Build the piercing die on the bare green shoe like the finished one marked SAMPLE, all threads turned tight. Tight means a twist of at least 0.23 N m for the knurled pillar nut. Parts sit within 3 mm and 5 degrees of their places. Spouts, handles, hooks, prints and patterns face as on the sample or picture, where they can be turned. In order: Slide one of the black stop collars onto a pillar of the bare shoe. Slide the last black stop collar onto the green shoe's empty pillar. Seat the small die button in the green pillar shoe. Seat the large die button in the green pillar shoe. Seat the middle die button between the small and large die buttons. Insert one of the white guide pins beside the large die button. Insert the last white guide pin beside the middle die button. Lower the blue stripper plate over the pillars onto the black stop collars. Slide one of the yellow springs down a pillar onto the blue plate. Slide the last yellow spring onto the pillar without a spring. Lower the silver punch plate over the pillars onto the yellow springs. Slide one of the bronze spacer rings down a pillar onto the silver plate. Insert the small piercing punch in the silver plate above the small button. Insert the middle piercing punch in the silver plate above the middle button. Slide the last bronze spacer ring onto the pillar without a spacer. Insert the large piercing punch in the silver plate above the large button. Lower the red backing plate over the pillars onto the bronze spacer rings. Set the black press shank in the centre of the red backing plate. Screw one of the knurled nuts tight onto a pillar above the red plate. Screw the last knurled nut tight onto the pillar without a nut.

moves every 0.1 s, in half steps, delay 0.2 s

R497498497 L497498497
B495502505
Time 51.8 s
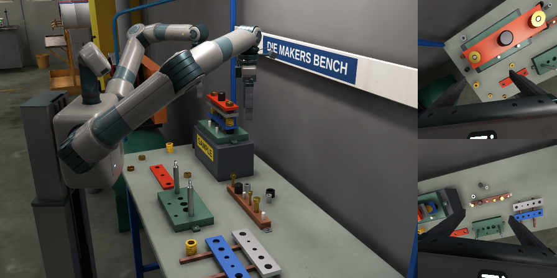C522 R535617605500600500497500400128e482564539 L490627713500600500497500400128e418567757

B483506519
B469511534
B460514542
B462514540
B472511530
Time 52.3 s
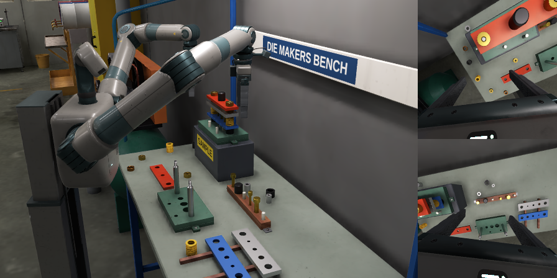C522 R524617621500600500506500400128e476564551 L471627725499600500506500400128e394567764

hold
hold
hold
hold
hold
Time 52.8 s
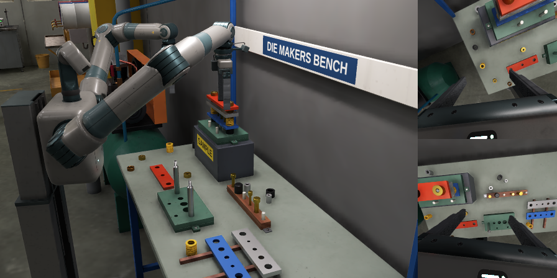C522 R518618631499600500511500401128e473565559 L459627732499600500511500401128e380566766

hold
hold
hold
hold
hold
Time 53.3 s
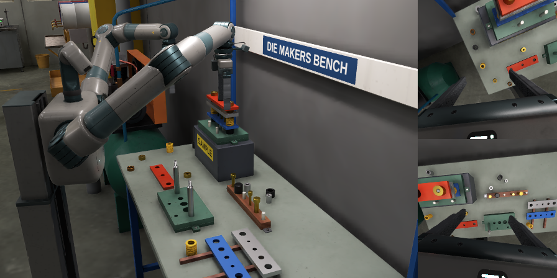C522 R515617633500600500511500401128e473564560 L456627734500600500511500401128e379567767

hold
hold
hold
hold
B499500500
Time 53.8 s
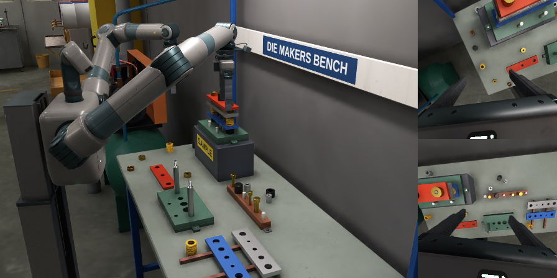C522 R516617632500600500511500401128e473564560 L457627733500600500511500401128e379567767

B496500501
B495500501
hold
hold
hold
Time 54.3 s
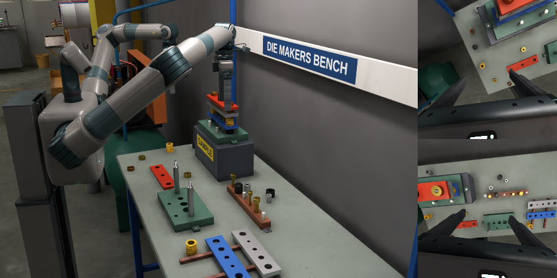C522 R514617632500600500511500401128e471564560 L455627733500600500511500401128e378567767

hold
hold
hold
hold
hold
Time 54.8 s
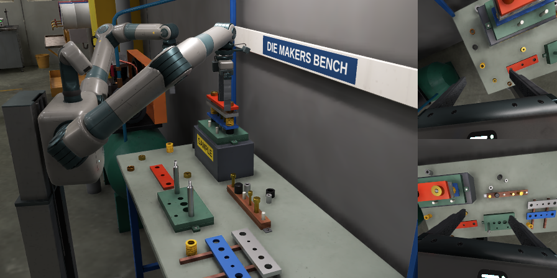C522 R515617632500600500511500401128e471564560 L456627733500600500511500401128e378567767

hold
hold
hold
L496498498
L494496502500498500500
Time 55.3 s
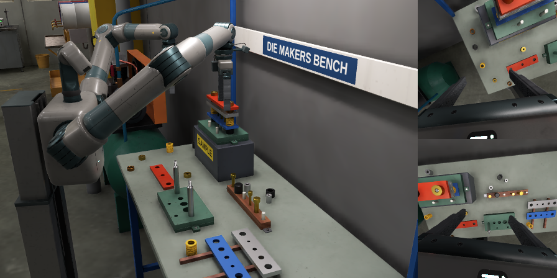C522 R515617632500600500511500401128e471564560 L456627733500600500511500401128e378567767

L495496507499494499500
L495496512499492499500
L493498517497490497500e486506505
L490498522499488496500
L489498526499484496500
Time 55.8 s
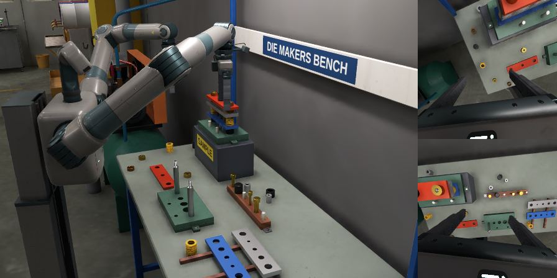C522 R515617632500600500511500401128e471564560 L455627735501600499515499401128e376568768

L487498530497482497500e477514510
L487500536496478496500e472518511
L485502540496476496500e469522514
L483504544495474494500e465526515
L482506546493474495500e465528515
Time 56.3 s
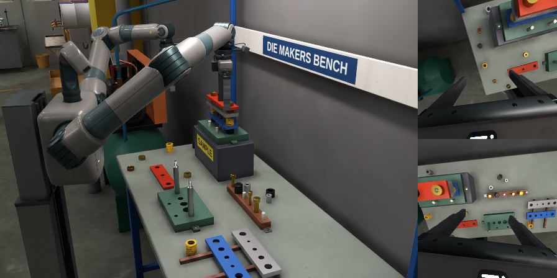C522 R515617632500600500511500401128e471564560 L453627741503600497526496404128e372571769

L480510547493472495500e464532516
L480512550492470497500e465536518
L480516550490468495500e463542519
R497498497 L480520550490468495500e465546521
L480526550489468496500e466548519
